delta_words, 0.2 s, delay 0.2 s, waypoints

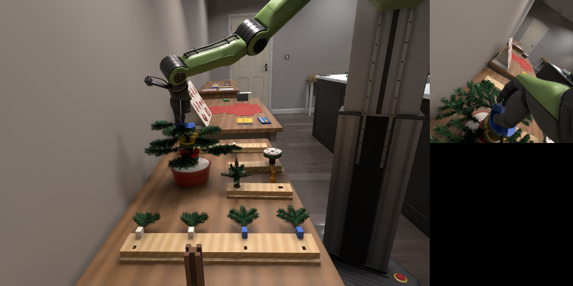R -142 200 860, -7 99 10, 8 -9 99, 24, tips 15 27 124, 24 67 125, 6 66 126, -10 41 65. Base. Camera 1170, -2 32 95, 100 5 0

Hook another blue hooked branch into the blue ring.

R up 17 cw 1 open 1t499500500i500500500m500500500r500500500 B500500500
